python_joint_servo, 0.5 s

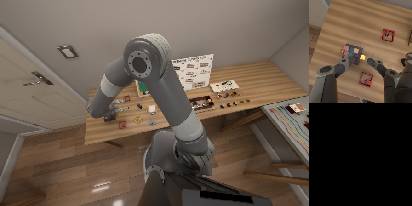R joints -44 37 34 114 117 -42 23, 305 528 124, 35 22 -91, 50 -86 -1, 38, tips 0 -32 176, 30 123 158, 0 30 178, -30 124 158. Torso joints 790. Base. Camera 5 163 841, 48 4 -87, 9 -100 0
arm.servo_j([-0.770, 0.652, 0.596, 1.991, 2.039, -0.728, 0.405])
arm.gripper.move(0.038)
arm.move_thumb(0.000, -0.032, 0.176)
arm.move_index(0.030, 0.123, 0.158)
arm.move_middle(0.000, 0.030, 0.178)
arm.move_ring(-0.030, 0.124, 0.158)
torso.move(0.790)
base.move(0.000, 0.000, 0.000)

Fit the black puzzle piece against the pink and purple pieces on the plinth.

arm.servo_j([-0.350, 0.571, 0.684, 2.207, 1.430, -0.133, -0.127])
arm.move_index(0.030, 0.124, 0.157)
arm.move_middle(0.000, 0.029, 0.178)
arm.move_ring(-0.030, 0.124, 0.157)
